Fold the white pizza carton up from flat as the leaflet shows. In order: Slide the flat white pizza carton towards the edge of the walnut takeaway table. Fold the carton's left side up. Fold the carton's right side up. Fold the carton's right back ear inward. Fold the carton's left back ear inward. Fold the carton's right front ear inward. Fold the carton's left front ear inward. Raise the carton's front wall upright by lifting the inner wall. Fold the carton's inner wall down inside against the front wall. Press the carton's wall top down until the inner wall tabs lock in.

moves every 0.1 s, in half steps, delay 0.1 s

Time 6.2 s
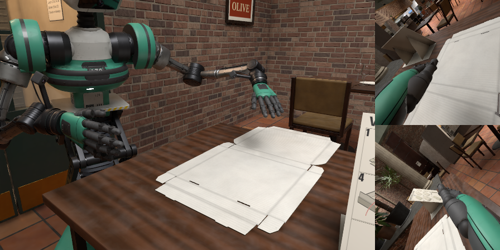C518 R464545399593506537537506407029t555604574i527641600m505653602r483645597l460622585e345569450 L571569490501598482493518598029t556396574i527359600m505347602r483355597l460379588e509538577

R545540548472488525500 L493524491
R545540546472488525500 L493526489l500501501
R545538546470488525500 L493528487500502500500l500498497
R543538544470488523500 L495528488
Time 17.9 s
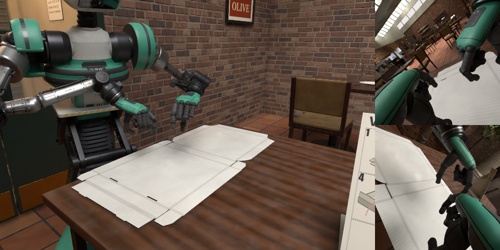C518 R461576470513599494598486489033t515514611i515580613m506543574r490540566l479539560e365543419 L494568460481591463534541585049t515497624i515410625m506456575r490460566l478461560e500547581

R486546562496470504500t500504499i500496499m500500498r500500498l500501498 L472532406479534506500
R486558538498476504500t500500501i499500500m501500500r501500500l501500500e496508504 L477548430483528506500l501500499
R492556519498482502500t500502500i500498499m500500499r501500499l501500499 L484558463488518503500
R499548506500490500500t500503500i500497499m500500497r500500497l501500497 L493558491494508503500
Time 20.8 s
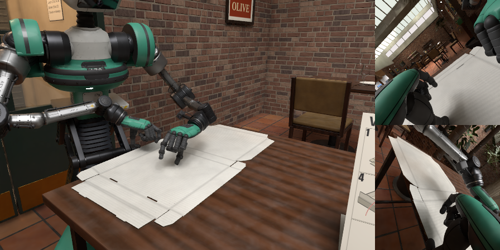C518 R464592482531595496595470508037t519510611i515580610m506544574r490540566l479539559e363552425 L488590446469585458553552567043t511491624i515410625m506456575r490460566l479461559e496562559

R536470464499500486500t489509495 Lt512526497
R544482459t489510495
R548492457498498498500t489510495 Lt517527496
R553504454e527480485 Lt518528495
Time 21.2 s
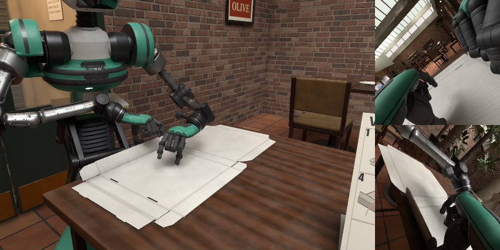C518 R469587478538593496592463507032t516515607i515580610m506544574r490540566l479539559e361551425 L487590446470585457553552567043t505491624i515410625m506456575r490460566l479461559e496562560

R548512459t493504498e523484490 Lt518529495
R539516466t495502500 Lt515529495
R529522471t495501500 Lt514528495
R524528477t496499501 Lt514527495
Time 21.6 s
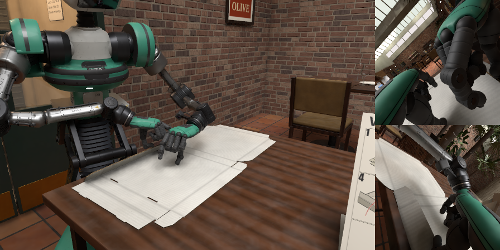C518 R477589472538593496592463508028t510519606i515580610m506544574r490540566l479539559e366549423 L487590445470585457553552567043t507491624i515410625m506456575r490460566l479461559e496562560

R518524482t498498502 Lt515524496
R514522482t499497502 L492542501t515521497
R509514487t500496503 Lt515519498
R501504492t501496504 L494540501t514516498
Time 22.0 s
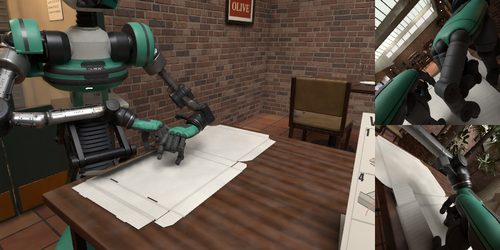C518 R478590471538593496592463508029t511518606i515580610m506544574r490540566l479539559e367549423 L487590446470585457553552566043t505491622i515410625m506456575r490460566l479461559e496562560

R490496501t502495504 L496538498t513517499
R479488510t503494504 L496538496t512518499
R472490517t504493503 L495534494t510519499
R472494519t504494502 L495534494t509520500
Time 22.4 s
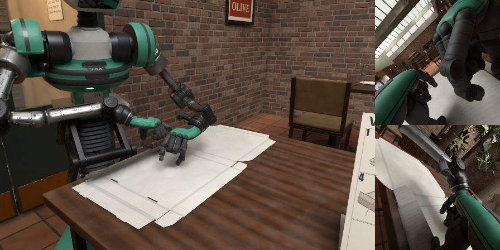C518 R475588473537593496593463508033t513514610i515580610m506544574r490540566l479539559e366549423 L488591445469585457553553567040t508488621i515410625m506456575r490460566l479461559e496562559

R478498516t502497501e486504501 L497534494t508519500
R479500514t501499500e488502501 L497534494t508519500
R481500514 Lt505519499
R481498514t500502499 Lt505519500
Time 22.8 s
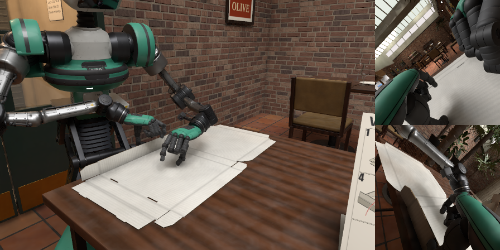C518 R471587477538592496592462508037t516510611i515580610m506544574r490540566l479539559e362550424 L489591444469585457552553567041t512489621i515410625m506456575r490460566l479461559e496562558

R485498510t499503499
Lt505519500
hold
Rt499501499
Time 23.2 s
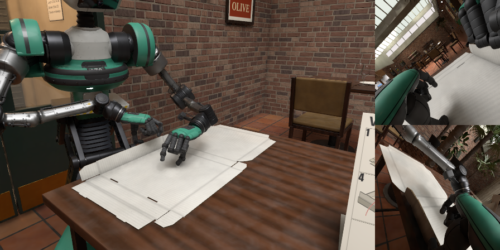C518 R467586479538592496592462508034t516513610i515580610m506544574r490540566l479539559e360551424 L489591444469585458552553567041t513489621i515410625m506456575r490460566l479461559e496562558

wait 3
R504502496
hold
R504502496
hold
L492536499
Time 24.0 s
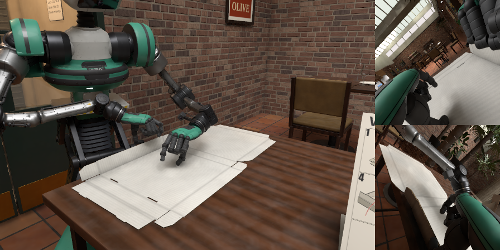C518 R468587479538592496592462508034t515513609i515580610m506544574r490540566l479539559e361551424 L489591444469585458552553567041t513489621i515410625m506456575r490460566l479461559e496562558

R502500498t500497504i500503504 L492532499t503511500i499503496
R502488496502502498500t500493510i500508512 L492516499t503502495i500505493
R502472496502504498500t500491514i500510514 L492496499501500506500t502500491i500505492
R500458496502506496500 L498470496506490503500t503499492i500504492
R498450498501508494500t501498505 L508448495514476501500t501497493i500504492
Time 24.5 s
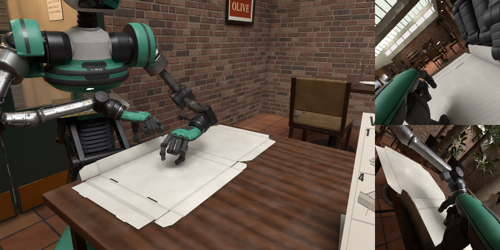C518 R468584478539592496592461507045t515507619i515589622m506544574r490540566l479539559e360551424 L488591444468585459552552568039t514490616i515415619m506456575r490460566l479461559e496563558

R503450492501508494500t502498502e505488493 L521454488520470498500t500498500i500502500m500500499r500500499
R512454481501508494500t502499500e509484489 L536472478522470498500t500494498i500506499m500500497r500500498l500500499
R523464467501508494500 L545484471522472498500t500499500i500501500m500500499r500500499l499500500
R528476461503508494500t498500500 L547490471522470498500t500497498i500504497m500500499r500500499l500500499
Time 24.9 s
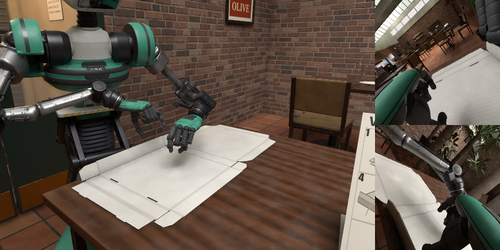C518 R469573476543590494590457501049t517503624i515591625m506544574r490540566l479539559e361548423 L494583441477591466537540584031t515484611i515421614m506456573r490460565l479461559e502557559

R530484457503508494500 L547490471522470496500t501496499i501504498m500500497r500500497l501500498
R530490457501508494500 L545490471524470495500t500495499l501499497
R531494454501508494500 L545490469524470495500t500504500i500496499m500500502r500500502l500500501
R533498454501508494500e506496497 L545494469524470495500r500500502
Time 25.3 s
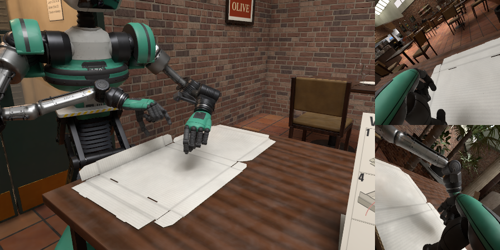C518 R476570467546588493588453495049t515503625i515591625m506544574r490540566l479539559e362547422 L504581435485596478518525595025t515481610i516425611m506456570r490460563l479461557e506555551

R533502454501510492500e506498499 L547494467522472496500r500500502l500500502
R532508456501510492500 L547494467522472496500r500500501l500500501
R528516459501508494500 L545496467522470496500
R524522463501508494500 L543498467524470495500
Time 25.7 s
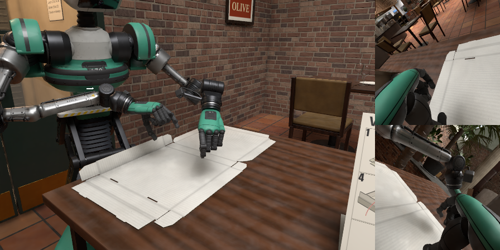C518 R483571457550586491585449489049t515503625i515591625m506544574r490540566l479539559e364547422 L514580429490599491498508600034t515487610i515420611m506456574r490460566l479461559e509553540

R517528472501508494500 L545500465524470495500
R508534483501506494500 L544504463523472494500
R503534492 L541514466521472494500
R500530498500502498500 L535522470522472496500
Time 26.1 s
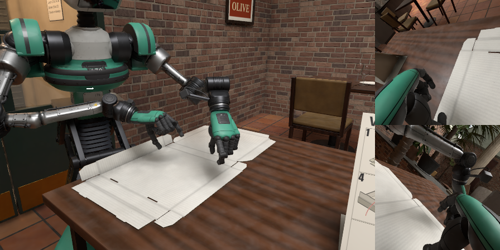C518 R486577452553584490583446484049t515503625i515591625m506544574r490540566l479539559e363550424 L523580423493600507478492597034t515487610i515419611m506456574r490460566l478461559e509549526

R500526500 L522536480516478496500
R498522502 L509544489510486497500
R498520500 L500546498506494497500
R500516500 L500536500
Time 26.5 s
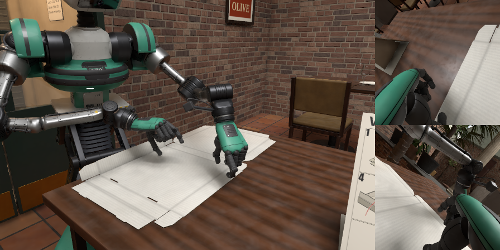C518 R486582452553584490582446484049t515503625i515591625m506544574r490540566l479539559e362553427 L528588419493598516464482592034t515487610i515419611m506456574r490460566l478461559e507547516

R500510500 L498522500
hold
hold
hold
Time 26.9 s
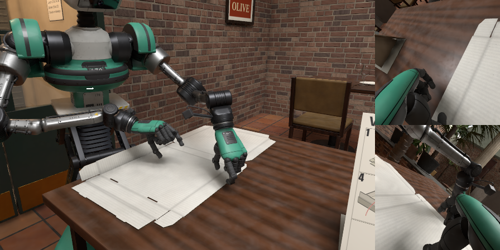C518 R486583452553584489582446484049t515503625i515591625m506544574r490540566l479539559e362554428 L527592419493598517464482592034t515487610i515419611m506456574r490460566l478461559e506548516

hold
hold
R498498502
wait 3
R498522502e498506504 L498518502
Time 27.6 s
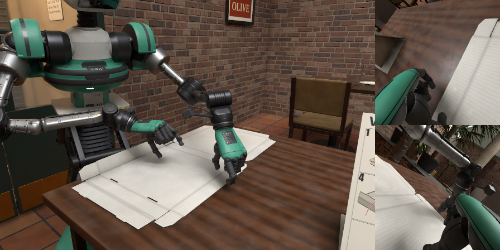C518 R486583452553584489582446484049t515503625i515591625m506544574r490540566l479539559e362554428 L527592419493598517464482592034t515487610i515419611m506456574r490460566l478461559e506548516

R498542502e495514513 L496536504
R498546500e494518515 L492538505
R500532498e495512513 L491522507
R500530498500502500500t500498500e499510510 L483510514
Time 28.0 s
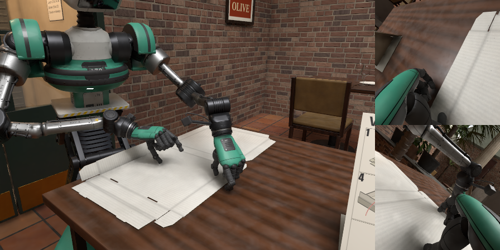C518 R486589453554584490582445484047t515505625i515591625m506544574r490540566l479539559e361556429 L526598420494598517464482592034t515487610i515420611m506456574r490460566l478461559e505550517

R505534493t501496500 L480506520
R509536491t501493500 L485498514
R513540489t502491500 L494492505i500503500
Rt502490500 L498486498i501507499
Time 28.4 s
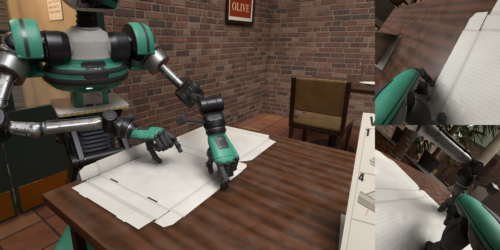C518 R485590453552585490583447484043t514509624i515591625m506544574r490540566l479539559e361556429 L523597423494599516463483591037t515487610i514413611m506456574r490460566l478461559e505552520

Rt503489500 L502484496i501510498
Rt503488500 L517494486i502511498
Rt502486500 L534508476i500503500
Rt503485500 L528522479i500498501
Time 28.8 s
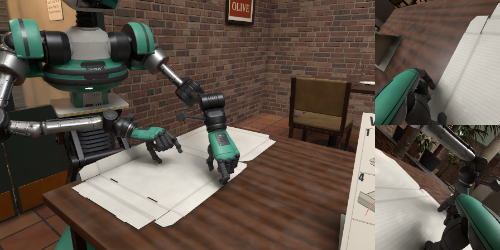C518 R485590453551585490584448484043t514509624i515591625m506544574r490540566l479539559e362555428 L524595422494598517464482592032t515487610i516422610m506456574r490460566l478461559e505551519

Rt503484500 L509526491
Rt503483499 L491518509
Rt503482499 L480508518
Rt503481498 L486506516
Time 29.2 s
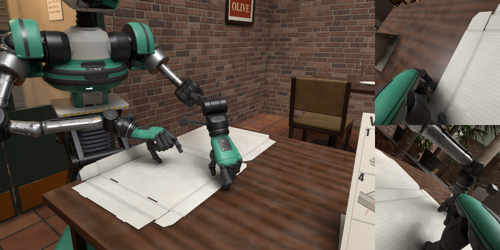C518 R485589453551585490584448484044t515508625i515591625m506544574r490540566l479539559e362555428 L524598422494598516464482592034t515487610i515420610m506456574r490460566l478461559e504551518

Rt503480498
L498502500i501506499
Rt503480497 L498494498i501507499
L498486498i501508499
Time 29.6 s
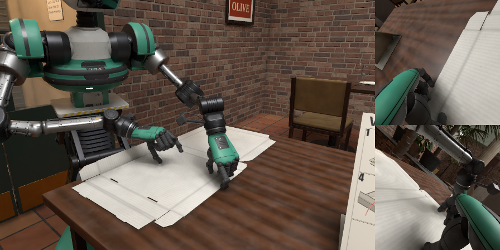C518 R486589453551585490584448484046t515507625i515591625m506544574r490540566l479539559e362555428 L523597423494599516463483591037t515487610i514414611m506456574r490460566l478461559e505552521

Rt503480497 L498482500i501510499
Rt504480497 L498486498i502511498
Li502513498
Rt505481497 Li502514497
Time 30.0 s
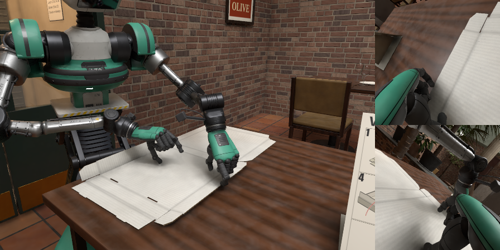C518 R486589452551585490584448484047t515506624i515591625m506544574r490540566l479539559e362555428 L523595423494598517463482591037t515487610i514414612m506456574r490460566l478461559e505551520

Rt504481497 L498496498i502514496
Rt503482497 L498494500i503515496
R509542493t502483498 L496486500509500505500i503515495
R513542491t500484498 L492478503517500508500i503516495
